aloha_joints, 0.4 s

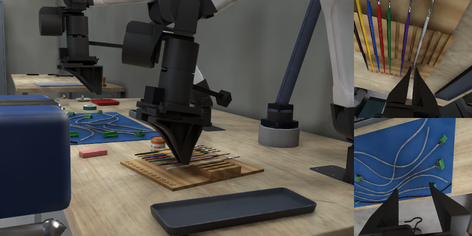R joints 1 26 73 82 90 1, 396 -296 116, -3 -1 -100, 0 100 -1, 75. L joints 24 13 109 50 95 35, 344 161 32, 16 3 -99, -18 98 0, 11. Camera 624 728 197, -42 -90 -15, -91 42 3
[0.426, 0.223, 1.910, 0.870, 1.662, 0.605, 0.14, 0.012, 0.454, 1.281, 1.435, 1.578, 0.012, 1.00]

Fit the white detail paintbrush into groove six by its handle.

[0.425, 0.223, 1.942, 0.824, 1.662, 0.605, 0.15, 0.012, 0.454, 1.281, 1.435, 1.578, 0.012, 1.00]
